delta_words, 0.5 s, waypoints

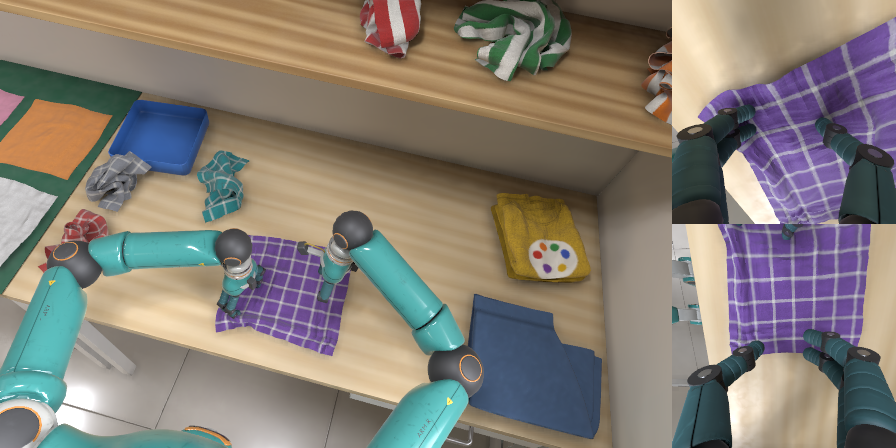R 29 941 440, -18 98 2, 19 2 98, 43, tips 0 -31 146, 12 29 147, -12 29 147. L -156 1044 447, -1 100 -2, 59 2 81, 66, tips 0 44 145, 12 -39 147, -12 -39 147. Base. Camera 1842, 5 84 53, 100 -6 0

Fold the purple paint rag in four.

R right 0 open 1t500500500i500500500m500499500 L left 4 down 2 near 5 tipaway 0 open 15t500505500i500492500m500491500 B500500500
